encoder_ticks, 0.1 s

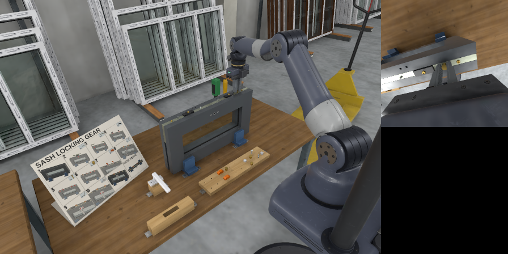R joints 17 60 39 0 82 -17, 660 -177 1048, -1 0 -100, 1 -100 0, 13. Torso joints 588. Base. Camera -145 659 1629, 68 -46 -57, -59 -81 -6
2236,2726,2494,2049,2976,1853,13,588,0,0,2048

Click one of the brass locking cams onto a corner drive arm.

2236,2736,2504,2049,2959,1853,0,588,0,0,2048
